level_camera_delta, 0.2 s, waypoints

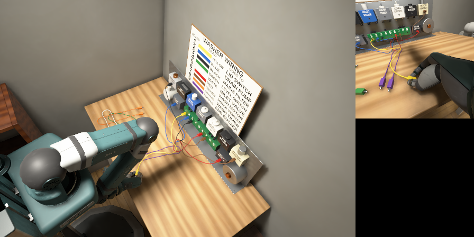R -128 1120 482, 8 67 74, 99 0 -11, 0, tips 15 36 124, 16 58 125, 6 44 65. Base. Camera 1134, 6 80 59, 100 -7 0

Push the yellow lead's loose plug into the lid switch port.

R503494500497499500501t503514495i502485494m500500498 B500500500
